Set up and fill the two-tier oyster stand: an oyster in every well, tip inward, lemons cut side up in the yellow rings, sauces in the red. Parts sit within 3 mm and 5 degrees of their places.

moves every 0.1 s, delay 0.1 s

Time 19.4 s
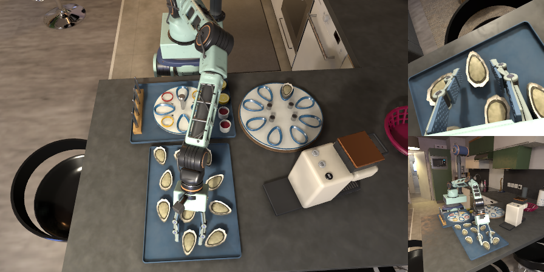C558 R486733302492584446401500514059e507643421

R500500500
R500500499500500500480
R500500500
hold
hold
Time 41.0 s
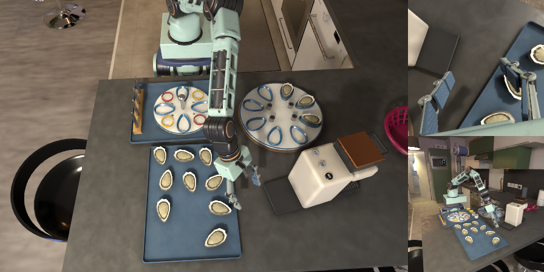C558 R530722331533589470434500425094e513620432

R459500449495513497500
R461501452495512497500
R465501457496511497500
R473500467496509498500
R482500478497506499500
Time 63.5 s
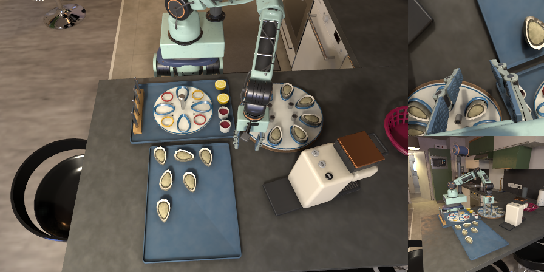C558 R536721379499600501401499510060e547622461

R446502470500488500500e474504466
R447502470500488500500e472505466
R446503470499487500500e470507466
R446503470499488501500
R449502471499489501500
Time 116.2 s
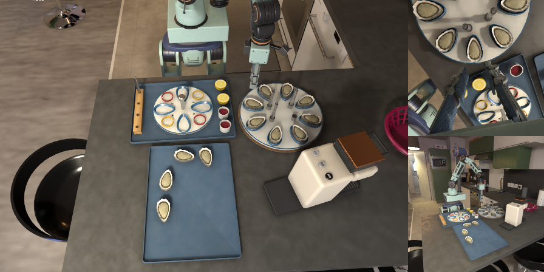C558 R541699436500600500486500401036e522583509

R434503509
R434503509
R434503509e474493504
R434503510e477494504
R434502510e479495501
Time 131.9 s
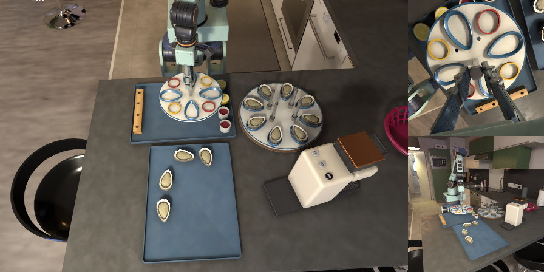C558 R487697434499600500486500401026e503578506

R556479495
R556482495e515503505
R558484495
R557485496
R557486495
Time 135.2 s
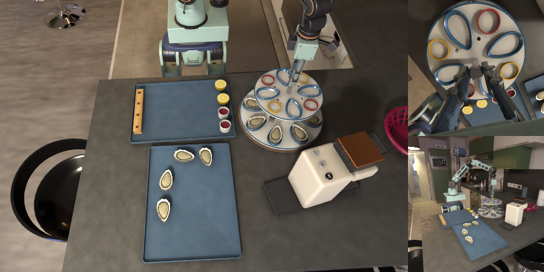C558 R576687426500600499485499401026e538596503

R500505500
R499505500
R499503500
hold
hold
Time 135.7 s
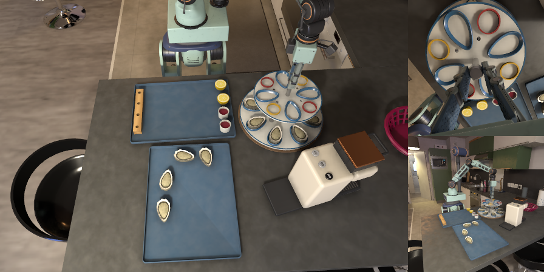C558 R576690426500600499485499401026e539596503

R499500500
R499503500
hold
hold
hold
R500500500500500501519
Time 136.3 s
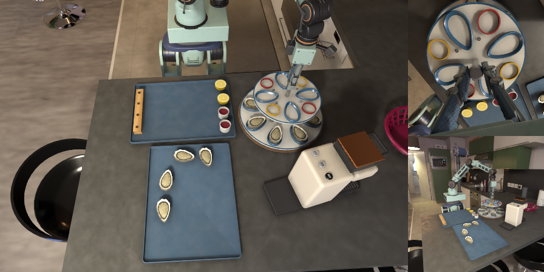C558 R576691426500600499485499401026e539597502

hold
R500500501500500500500
hold
hold
hold
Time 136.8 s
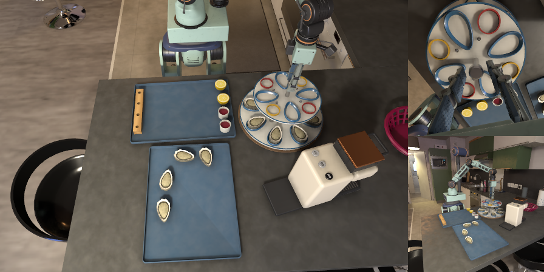C558 R576691426499600499485499401045e539597502

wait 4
R500501499
hold
hold
hold
R500486500
R497475499500500500515
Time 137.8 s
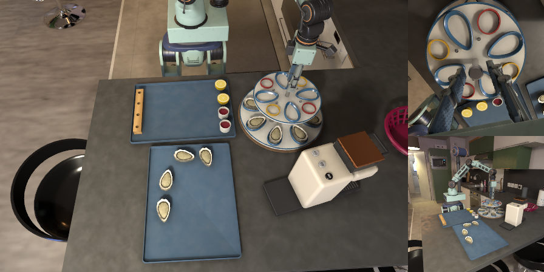C558 R576691426499600500485499401045e539597502

R478477495e489490502
R457490488e484488500
R444505483e482489494
R441517481
R440524479
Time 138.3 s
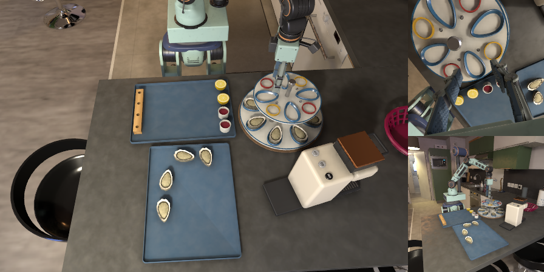C558 R557685420500600500485499401060e532592502

R441525478
R441526476e490506477
R442526474499501501500e492510474
R442526472e490512470
R443525471e487514467
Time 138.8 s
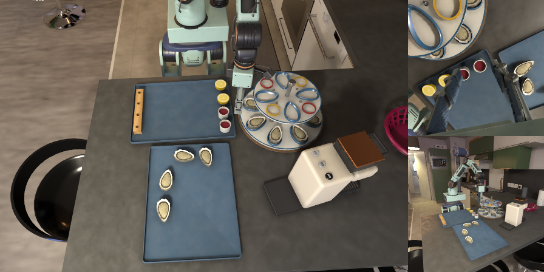C558 R526699407500600500484500401060e525593490

R444525470e485518464
R445525468e483521463
R446526466
R447525465
R450524465
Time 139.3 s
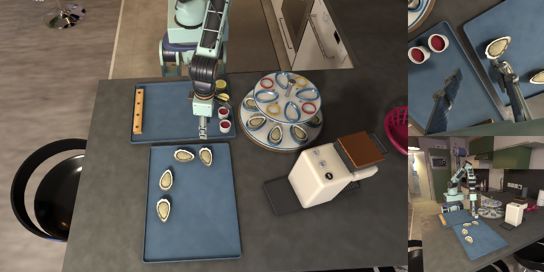C558 R496713390499600500484500401060e516604470

R454522467
R464518474
R477512481
R490505490
R497501497
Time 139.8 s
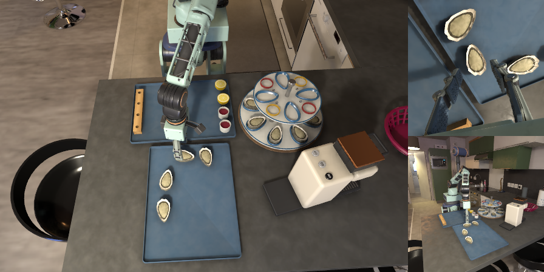C558 R476723376500600500484500401060e503618454

Re505501500
hold
hold
R501510502
R501520504501500500500
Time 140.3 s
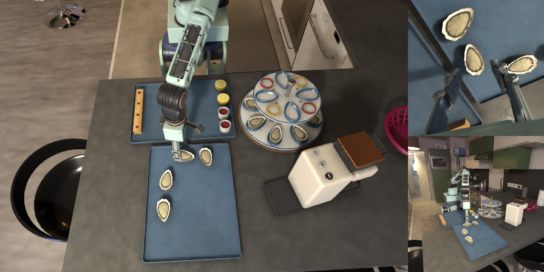C558 R476723376499600500484499401060e504619453

R502525503
R501521500
R500514500
R499506500
R500502500
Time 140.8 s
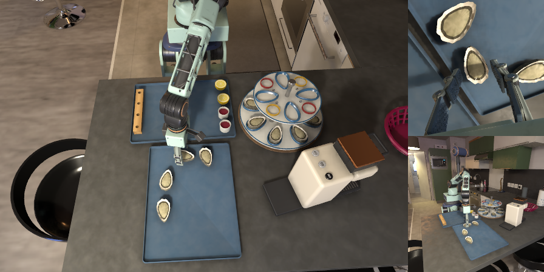C558 R477734377499600501484501401060e504624451

hold
R501500500500500500480
hold
R500500500
hold
hold
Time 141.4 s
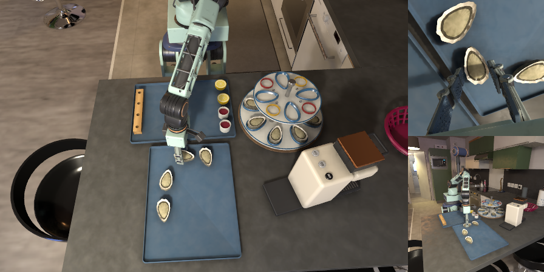C558 R477734377500600501484500401044e504624451

hold
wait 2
R501488501
R504475503
R516463510500499500500
R529459518500498500500e520470525
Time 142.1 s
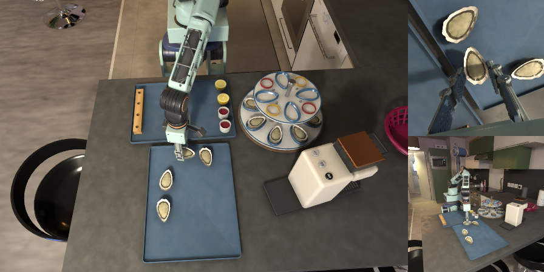C558 R478727378500600500484500401044e504620453

R541461524500497500500
R547465528501496500500
R549470531501495500500
R552472532501495500500
R554475533501496500500e521478536
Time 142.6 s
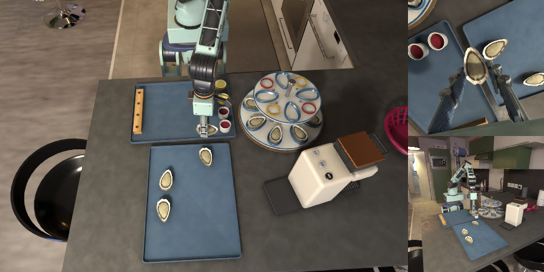C558 R501708392500600499491499400044e515603470

R554477533502496500500e519482534
R555480533502495500500e515484533
R555481534501495500500e512486533
R554484533500496499500e511488531
R554488533501496499500
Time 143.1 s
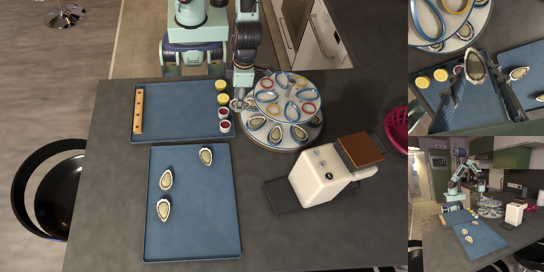C558 R531696410499600500500500400044e524593489

R552494532501496500500
R547500529501496500500
R533507520501497500500
R520511511500498499500
R509509504500499499500
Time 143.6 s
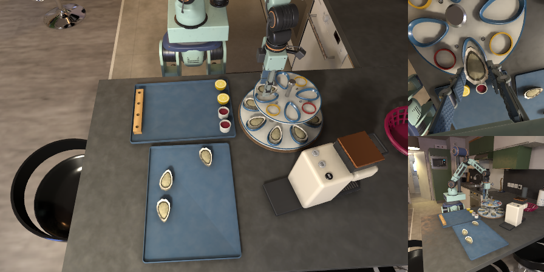C558 R553695424498600501506501400044e529590501

hold
hold
R499500500
R500501500
R500505499
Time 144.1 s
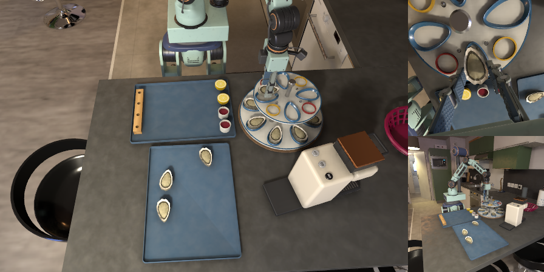C558 R555697425499600501507501400044e530591501

R499510498
R499512498500499500500
R500511499
R500506501
R500502501
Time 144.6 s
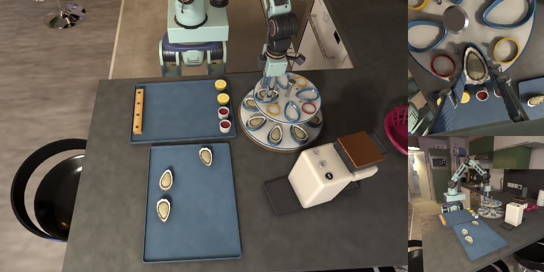C558 R555702424499600501508501400044e531592499

R500501500
Re504503501
hold
hold
hold
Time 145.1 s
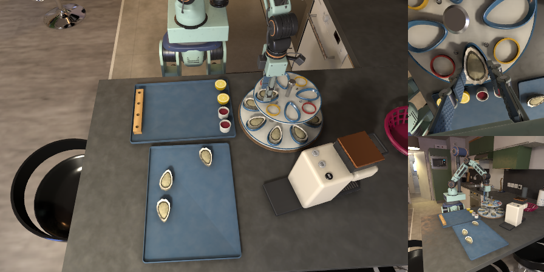C558 R555702424499600500508500400044e532593499

R500501500500500500512
hold
hold
hold
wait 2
R499488499500501500500
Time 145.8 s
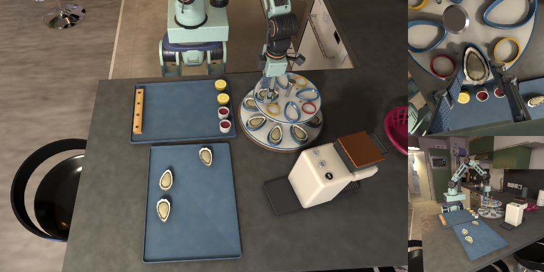C558 R555703424499600500508500400056e532593499

R495478497500503500504
R483480486500512498500
R469489473500521497500
R459501464500527497500
R456510460499529497500e497512473
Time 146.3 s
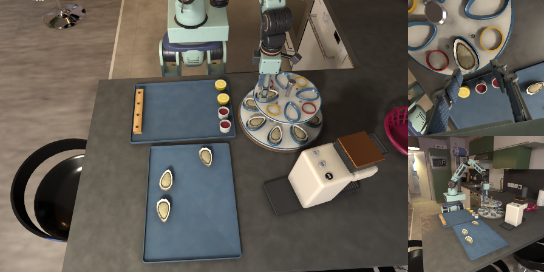C558 R548695419501600500490500400060e528591498

R455515458498529496500e498515470
R454515457498529497500
R453514457498529497500
R454514457497527498500
R454514458496526498500
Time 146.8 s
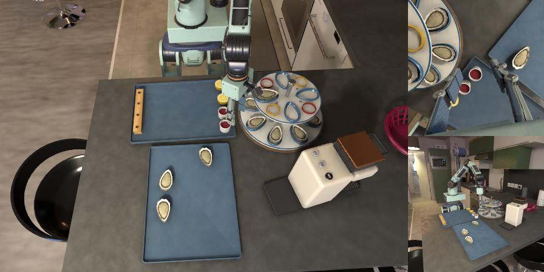C558 R526701399506600497444500417060e526599481

R453513459496526498500e488523469
R453512460497525498500e487525469
R452513460497525499500e484527469
R451513460496525499500e480526471
R451512462496524499500e478527473
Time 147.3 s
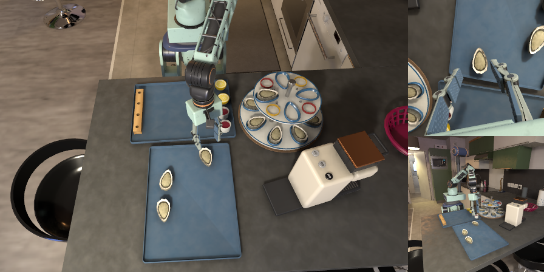C558 R498709374505599488410500457060e518613463

R451512464496523500500
R452513466496522500500
R456514469496520500500
R461515474497517501500
R472516482498512501500
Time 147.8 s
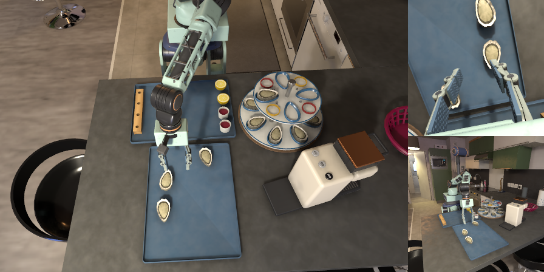C558 R472717355500598481400499499060e504629449

R484515489498507500500
R494509495498503500500
hold
hold
hold
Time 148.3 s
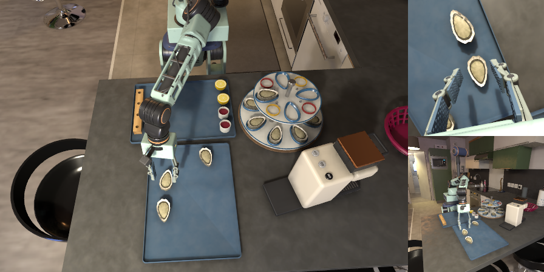C558 R463723350497598480401499512060e497637445

hold
hold
R500511501
R500521501
R500525502501500500500e503514497
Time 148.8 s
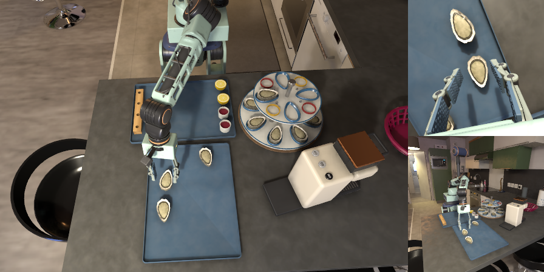C558 R464726350497598479401499511060e498637444

R499520502
R500513501
R500506500
R500503500
hold
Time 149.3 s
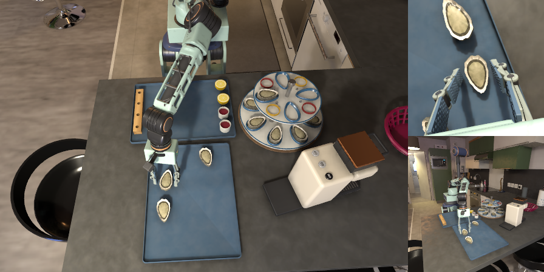C558 R464733351497598480401499511060e498642443

hold
R500499500500500500480
hold
hold
hold
hold
